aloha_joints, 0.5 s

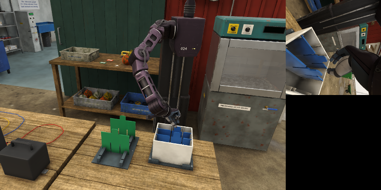R joints 68 35 -116 61 -30 67 10, 434 -127 1008, 16 53 -83, -91 41 9, 20, tips 12 23 104, 19 56 105, 5 56 105, -8 33 55, -18 32 48. Torso joints 930. Base. Camera 1254 -410 1570, -90 11 -43, 11 99 4
[1.187, 0.614, -2.017, 1.061, -0.516, 1.178, 0.170, 0.25, 0.012, 0.023, 0.104, 0.019, 0.056, 0.105, 0.005, 0.056, 0.105, -0.008, 0.033, 0.055, -0.018, 0.032, 0.048, 0.930, 0.000, 0.000, 0.000]

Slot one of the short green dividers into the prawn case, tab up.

[1.136, 0.882, -1.931, 1.270, -0.370, 0.799, 0.367, 0.26, 0.012, 0.023, 0.104, 0.019, 0.057, 0.105, 0.005, 0.056, 0.105, -0.009, 0.034, 0.055, -0.018, 0.033, 0.050, 0.930, 0.000, 0.000, 0.000]
